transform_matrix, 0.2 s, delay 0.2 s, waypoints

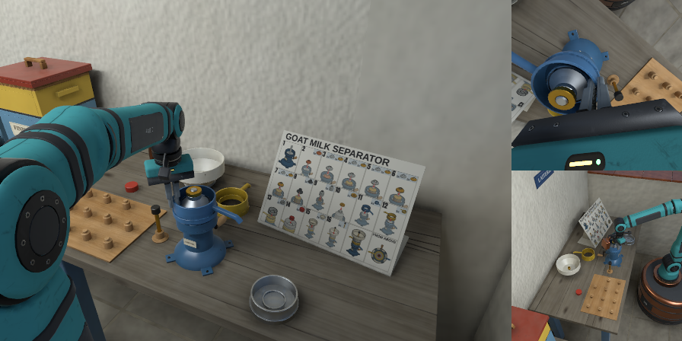R 524 180 180, 0 0 -100, -70 72 0, 4. Camera -103 -332 724, 79 35 -50, 41 -91 0
matrix: -0.716 -0.698 -0.003 0.524 -0.698 0.716 0.002 0.180 0.001 0.004 -1.000 0.180; gripper: 0.004

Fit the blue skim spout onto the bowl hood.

matrix: -0.722 -0.692 -0.002 0.524 -0.692 0.722 -0.002 0.180 0.002 0.000 -1.000 0.169; gripper: 0.000
